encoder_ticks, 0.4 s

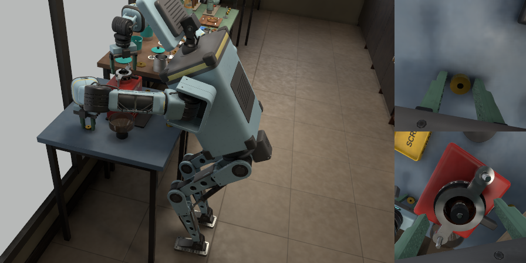R joints 153 14 -98 96 -60 87 124, 444 -4 1019, 0 1 -100, -70 -71 0, 95. L joints 132 28 -118 90 99 -67 147, 558 165 773, 0 1 -100, -100 1 0, 39. Torso joints 330. Base. Camera -181 1443 1837, 14 -79 -59, -97 -23 9
3787,2205,936,3142,1363,3036,3462,95,3545,2370,706,3068,3172,1282,3721,39,330,0,0,2048

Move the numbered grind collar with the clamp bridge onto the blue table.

3769,2208,922,3162,1342,3013,3472,95,3545,2371,706,3068,3172,1282,3721,39,330,0,0,2048
